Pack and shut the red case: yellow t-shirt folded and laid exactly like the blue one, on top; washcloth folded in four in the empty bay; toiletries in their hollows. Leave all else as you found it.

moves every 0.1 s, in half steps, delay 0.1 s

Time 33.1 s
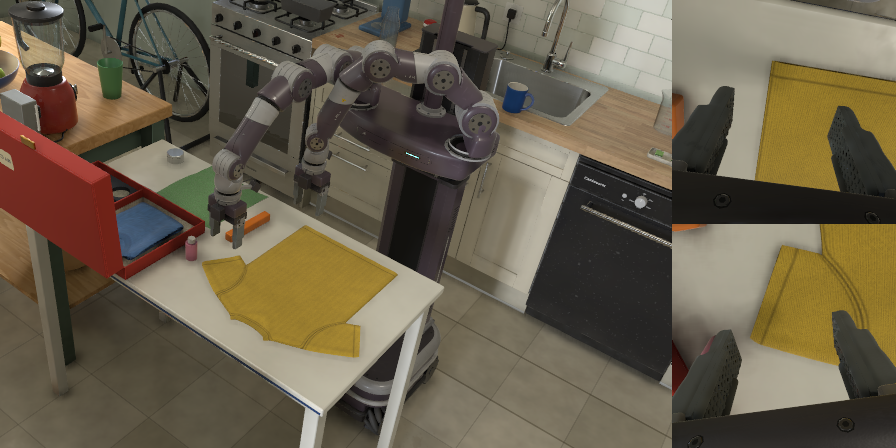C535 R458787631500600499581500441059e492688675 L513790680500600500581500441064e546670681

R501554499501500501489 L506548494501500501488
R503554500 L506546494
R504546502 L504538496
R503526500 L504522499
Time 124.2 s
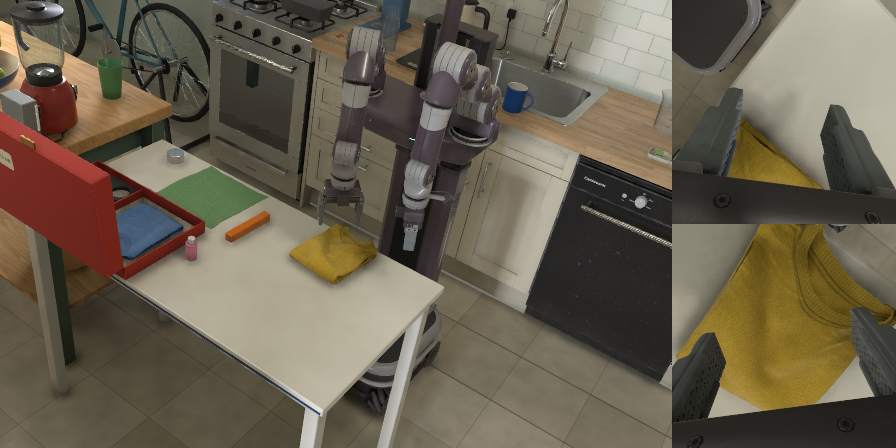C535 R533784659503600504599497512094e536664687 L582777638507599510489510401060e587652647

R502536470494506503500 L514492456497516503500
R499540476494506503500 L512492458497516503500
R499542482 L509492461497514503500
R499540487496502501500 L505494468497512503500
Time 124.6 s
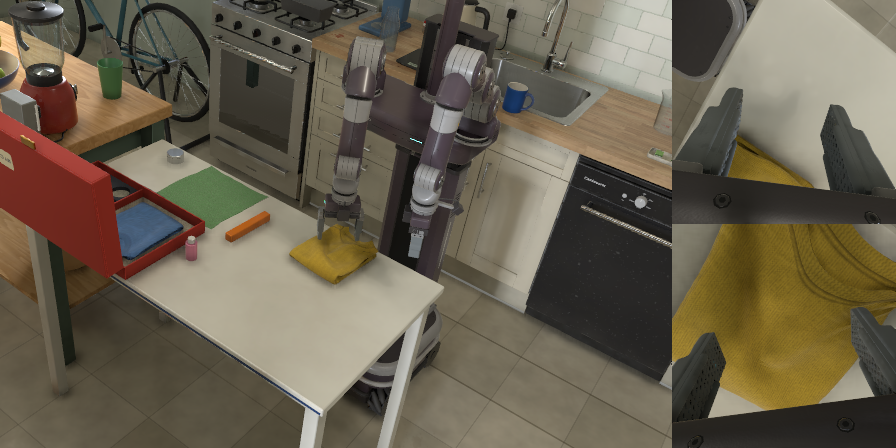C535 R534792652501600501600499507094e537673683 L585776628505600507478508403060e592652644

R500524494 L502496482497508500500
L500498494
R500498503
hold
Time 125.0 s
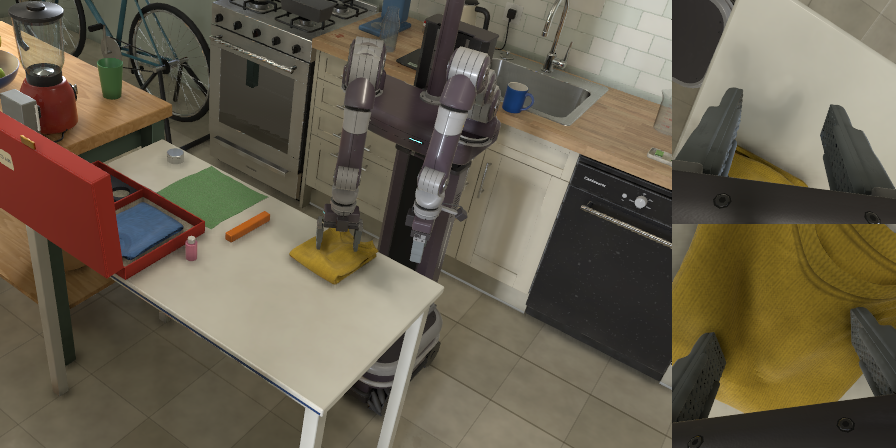C535 R534798649500600499600500506094e537678681 L585775623504600506472507404060e594652643

hold
R500500503
R500502503
hold
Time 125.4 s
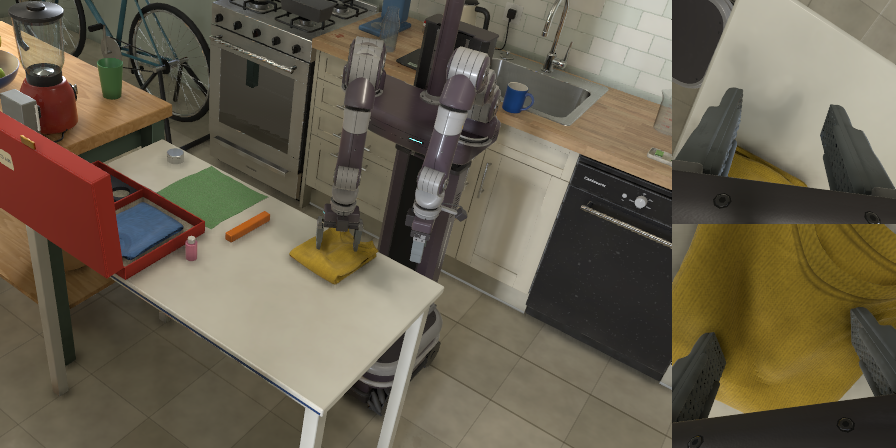C535 R534798649500600499600500506094e537678681 L585775623504600506472507404060e593652643

R500500503
R500502503
hold
R499502501
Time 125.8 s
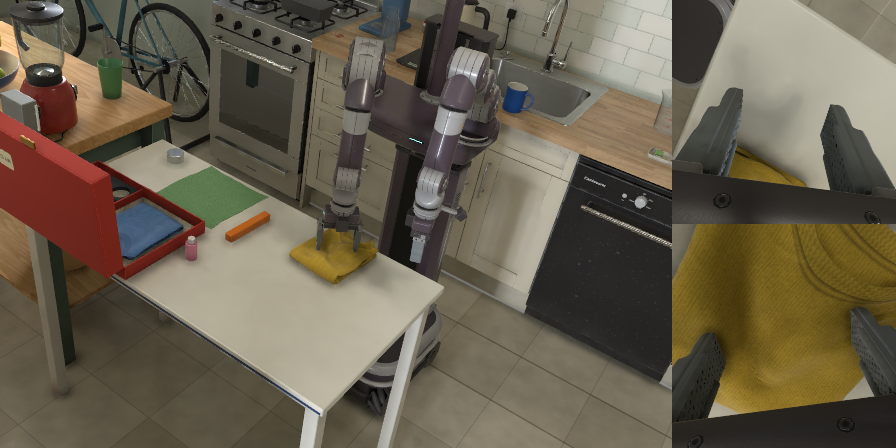C535 R534799650500600499600500506094e537679681 L585775623504600506472507404060e593652643

hold
R500500503
R500500503
R500502503
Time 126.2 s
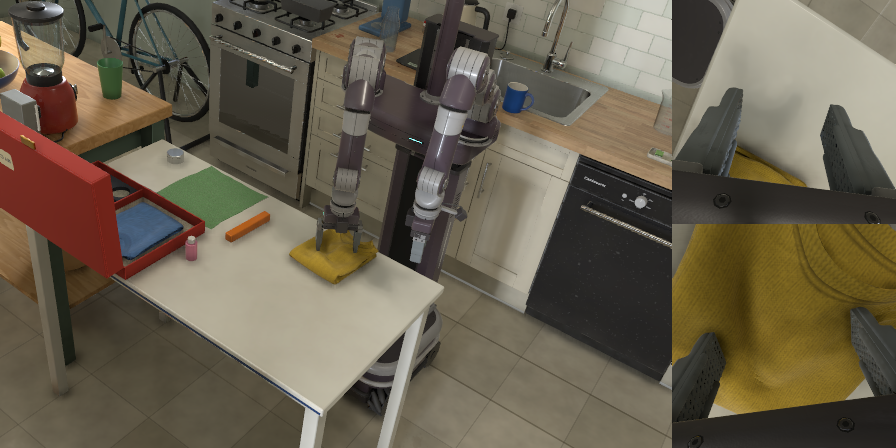C535 R534799649500600499600500506094e537679681 L585775623504600506472507404060e593652643

hold
R500502503
hold
R500502503
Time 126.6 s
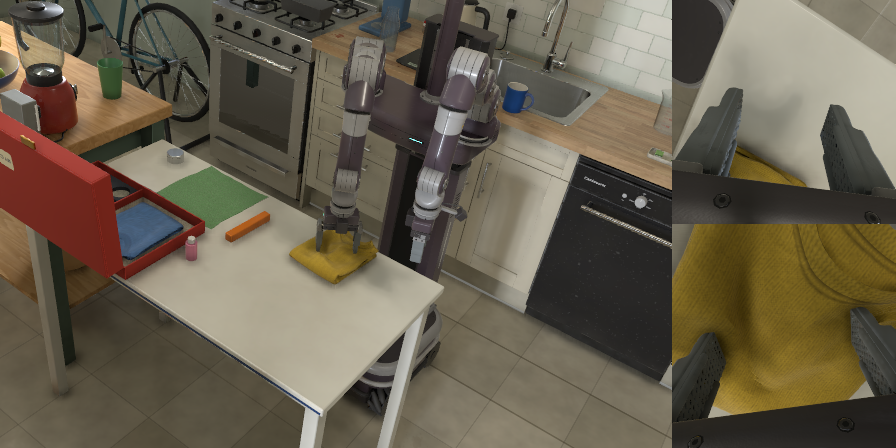C535 R534800650500600499600500506094e537680681 L585775623504600506472507404060e593652643

hold
R499502501
hold
R497500500500506500500
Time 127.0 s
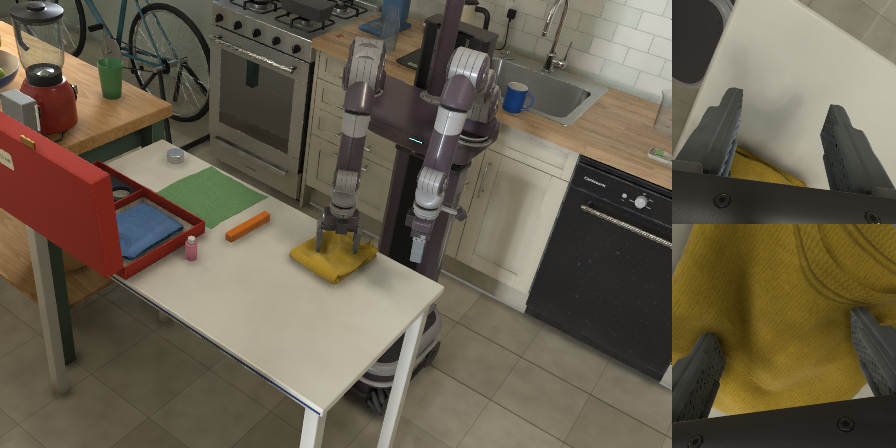C535 R534801649500600499600500506094e537681681 L585775623504600506472507404060e593652643

R496500498500514500500
R494502497500518500500
R494502494500520500500
R493502493500520500500
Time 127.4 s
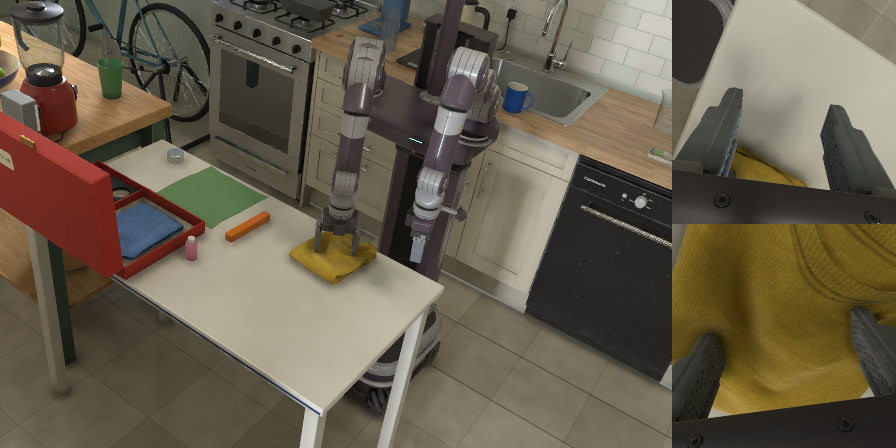C535 R533801648500600500600500496094e536682681 L585775623504600506472507404060e593652643

R492502491500522500500
R492500494500522500500
R492500494500522500500
R492500494501522501500
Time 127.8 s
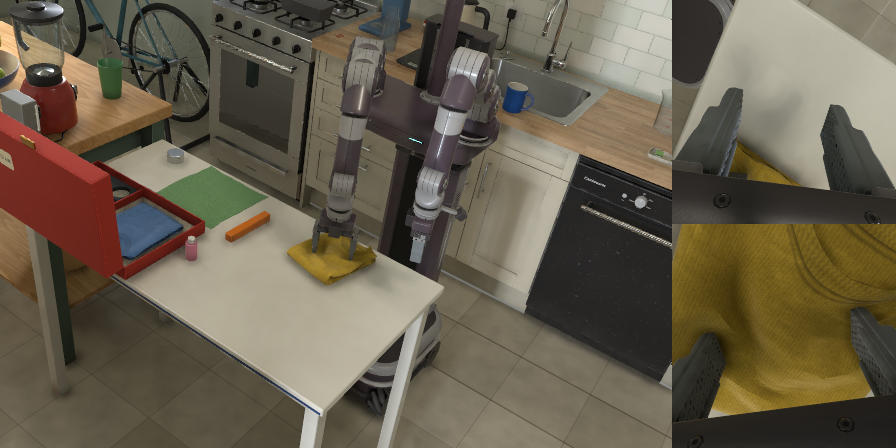C535 R531802646501600500598499481094e535683680 L585775623504600506472507404060e593652643

R493500493500520503500
R494500494499518501500
R494500497500516500500
R496500498500510500500
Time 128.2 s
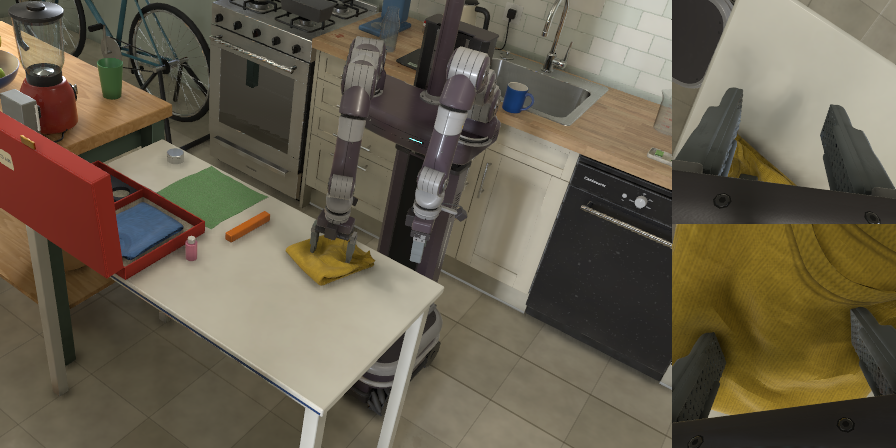C535 R530802645500600500594500467094e535685680 L585775623504600506472507404060e593652643

hold
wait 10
R500500503
R500502503
hold
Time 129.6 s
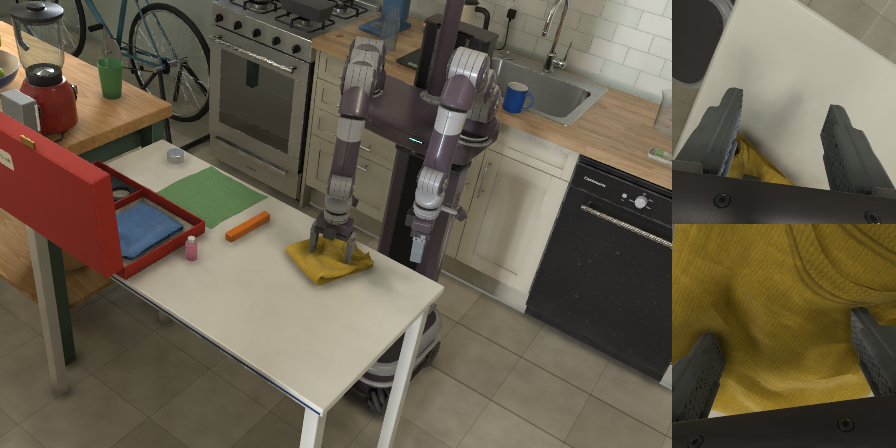C535 R530802644500600500593500464094e534685680 L585775623504600506472507404060e593652643

hold
hold
R500502503
hold
hold
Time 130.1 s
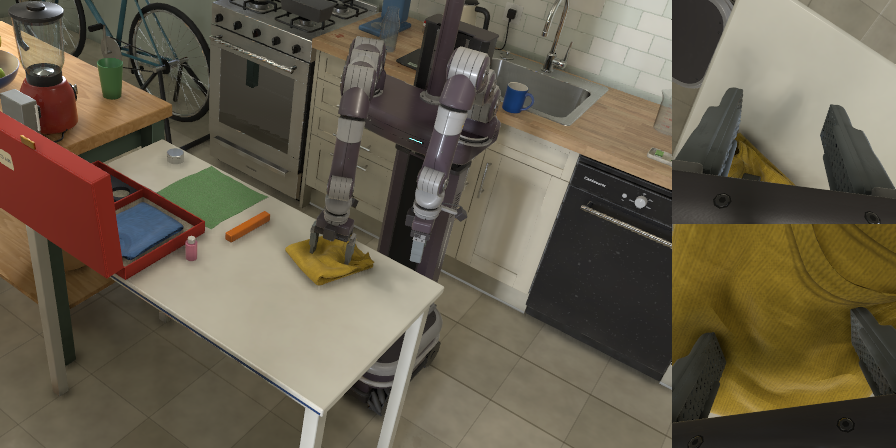C535 R530803644500600500593500464094e535686680 L585775623504600506472507404060e593652643

hold
R499500501500502500500
R494502500500508500500
R492502497499514501500
R490500496499518501500
R489500497500520500500
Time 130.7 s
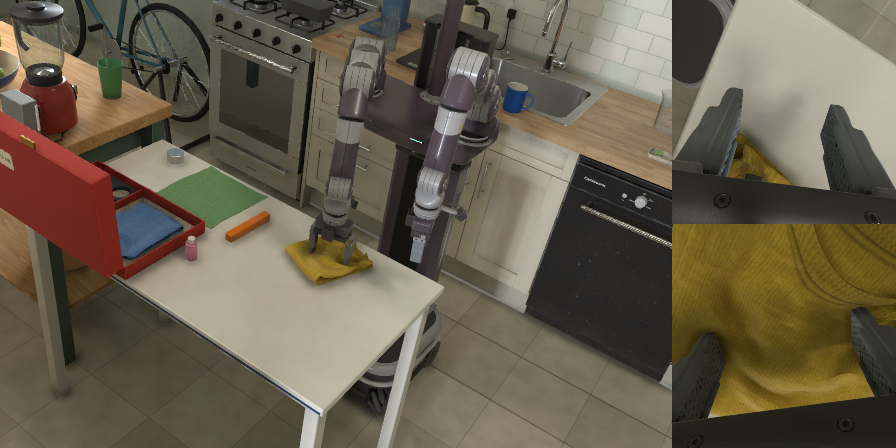C535 R529803644500600500591500459094e534686680 L585775623504600506472507404060e593652643

R487500495500520500500
R487500495499522501500
R487502495499524501500
R489502497500524500500
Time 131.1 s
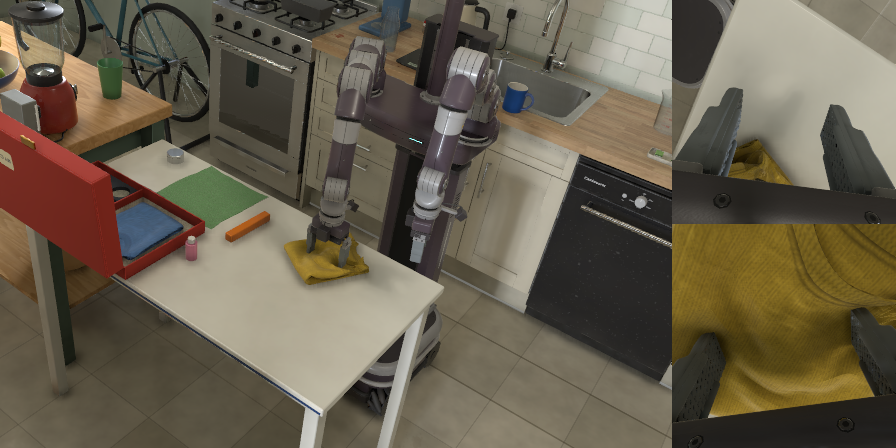C535 R527803643500600500584500446094e532687680 L585775623504600506472507404060e593652643

R489500497500524500500
R487500495500524500500
R489500494499524501500
R490502496500526503500
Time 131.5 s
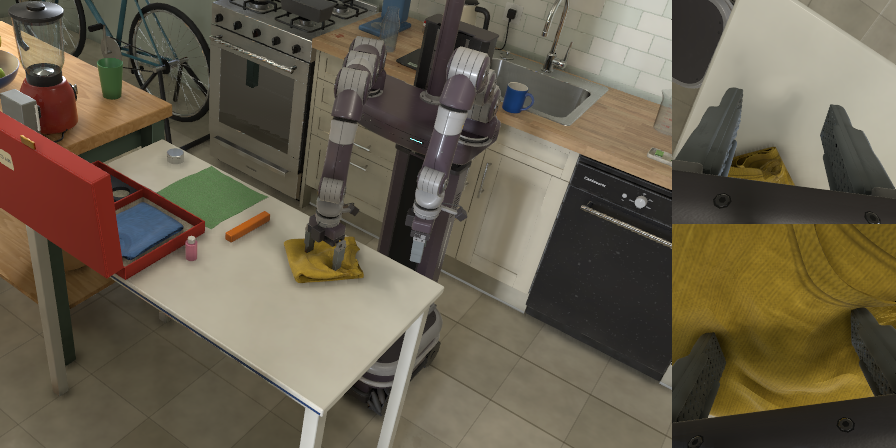C535 R524804641501600500573499431094e531689680 L585775623504600506472507404060e593652643

R489502497501526501500
R489500497500528500500
R489500497500528500500
R489502497500528500500
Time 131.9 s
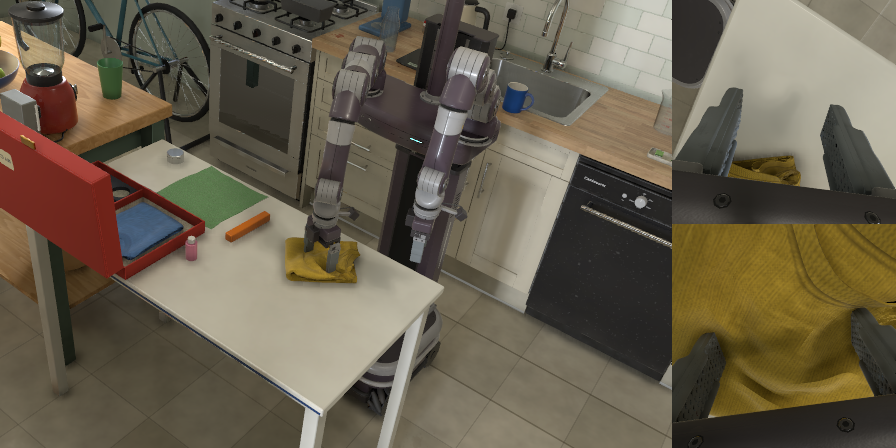C535 R522804640500600500558500419094e530690680 L585775623504600506472507404060e593652643

R490502498500526500500
R490502498500526503500
R490502498500528503500
R492500500500528500500 L500498503
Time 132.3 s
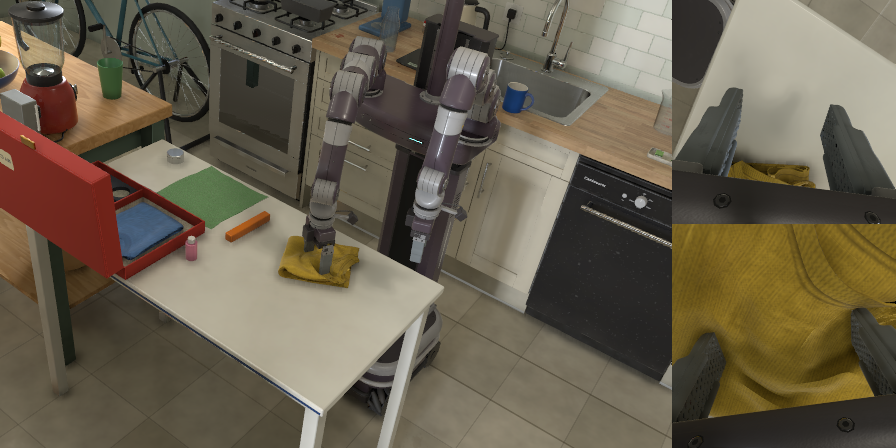C535 R520804639500600499541499409094e528691680 L585775623504600506472507404060e593652643

R492502500500526500500
R492502500501526501500
R492502500501526501500
R492502500500526500500
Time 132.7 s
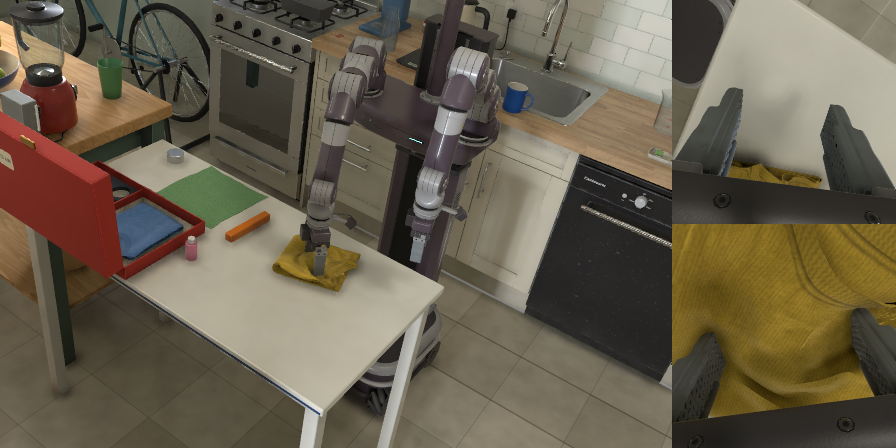C535 R518804638500600499522499402094e527692681 L585775623504600506472507404060e593652643

R493502501500524500500
R493502501503524500500
R493502501503524500500
R496502501501522501500
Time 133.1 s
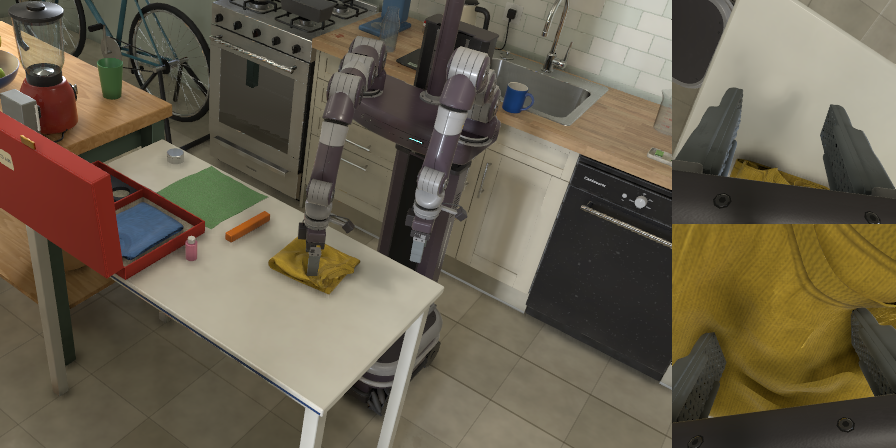C535 R517804637500600499504499400094e527693681 L585775623504600506472507404060e593652643

R497502503500520500500
R497502503500520500500
R496502501501520501500
R497502503501516501500
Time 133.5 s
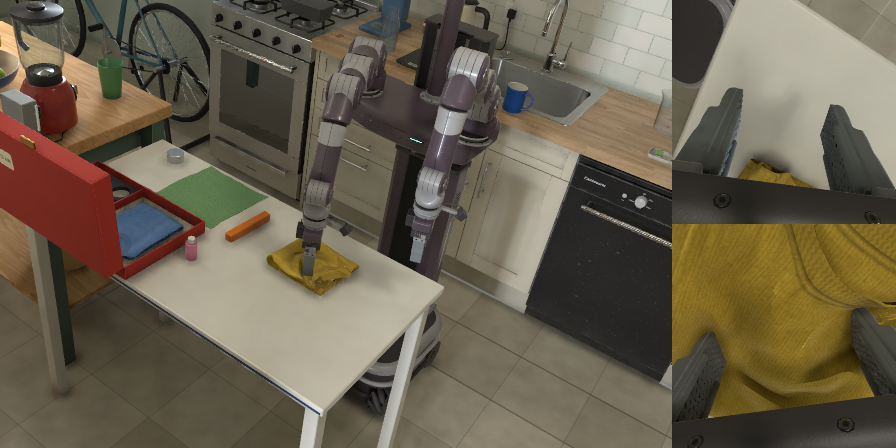C535 R516804637500600499488499401094e526693681 L586775623504600506472507404060e593652643

R498502504
R498502504501504499500
hold
hold
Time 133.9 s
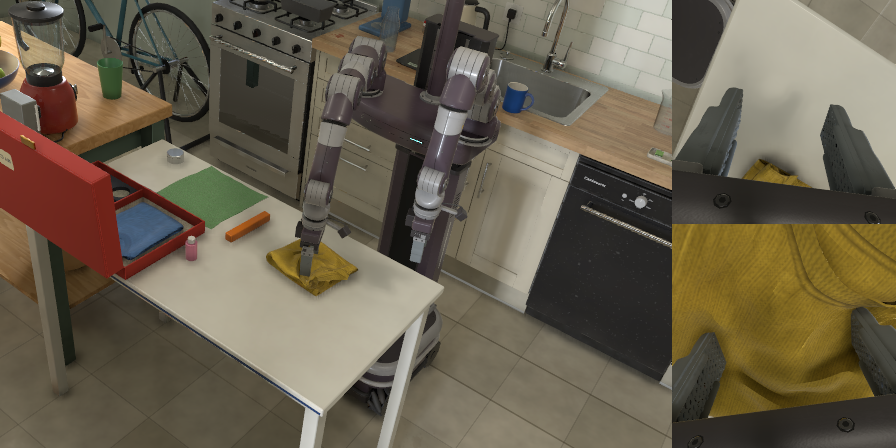C535 R515804636500600499481499402094e526693681 L586775623504600506472507404060e593652643

hold
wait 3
R498500504501506501500
R497500503501512501500
R497502503501516499500
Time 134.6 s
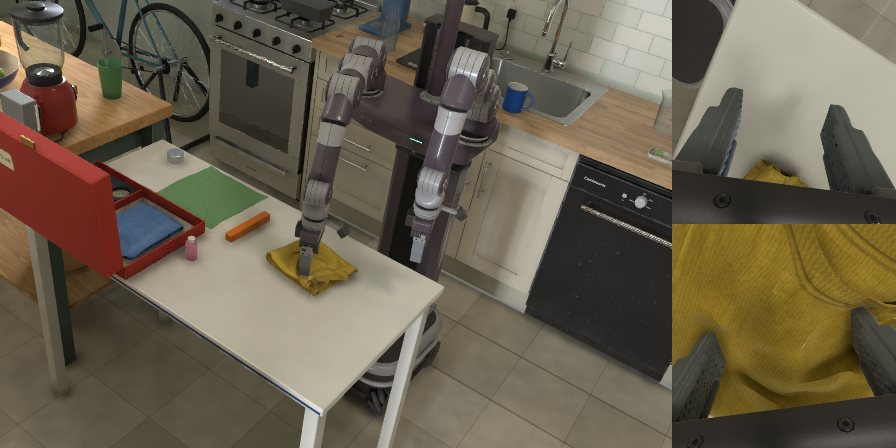C535 R515804636500600499477499403094e526693681 L585775623504600506472507404060e593652643

R497502503501518499500
R496500504501520501500
R496500504501520501500
R494502503503522500500
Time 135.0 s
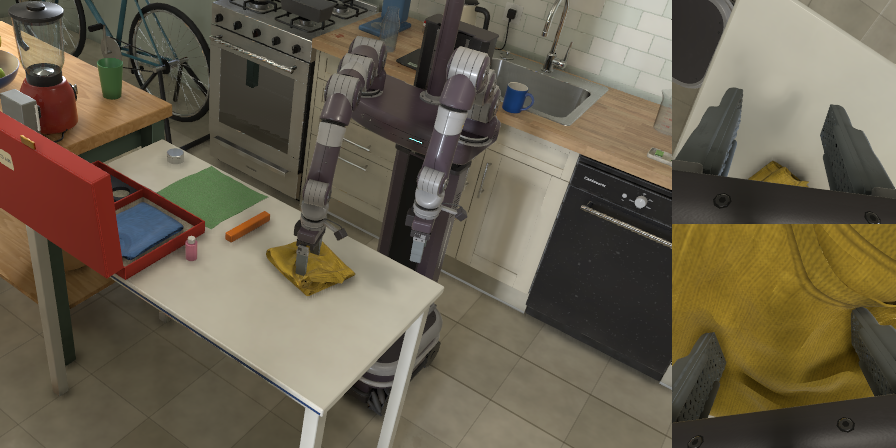C535 R514804636500600499464499407094e525694681 L585775623504600506472507404060e593652643

R494502503501522499500
R494500503500522500500
R496500504501524501500
R496502504503524500500
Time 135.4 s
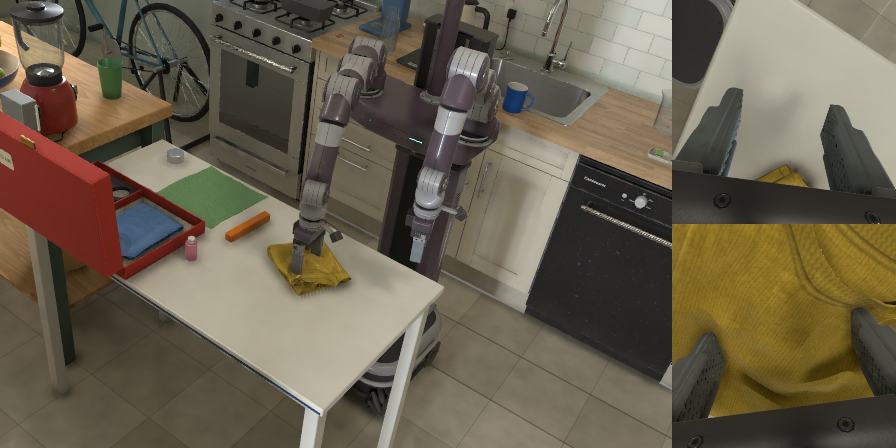C535 R513804636500600499450499414094e525694681 L585775623504600506472507404060e593652643

R494502503501524499500
R494502503500526500500
R496502504500526500500
R496500504501526501500
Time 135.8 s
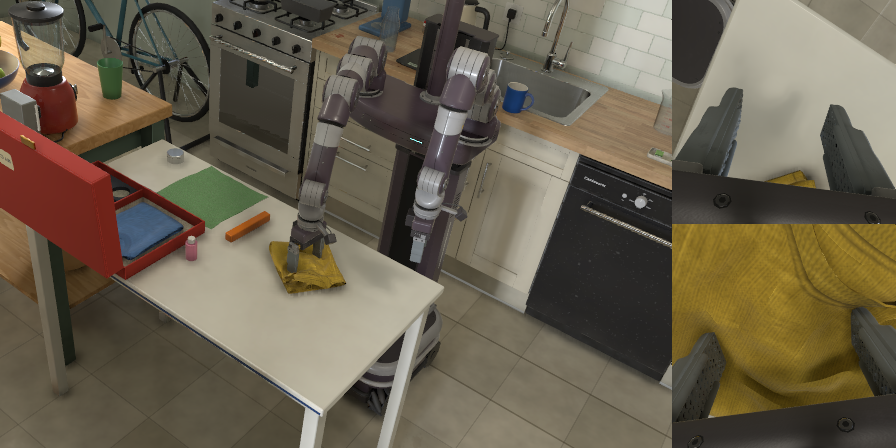C535 R512804636500600500434499424094e524695681 L585775623504600506472507404060e593652643

R494502503503526500500
R496502501501526499500
R496502504500526500500
R496502504500526500500
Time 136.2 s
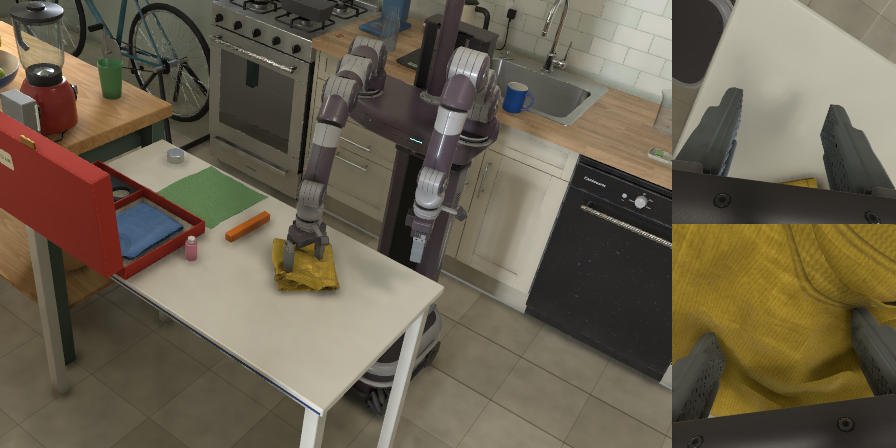C535 R511804635500600500421500438094e524696681 L585775623504600506472507404060e593652643

R496502504501526499500
R496502504501526499500
R496502504500526500500
R494502503500524500500
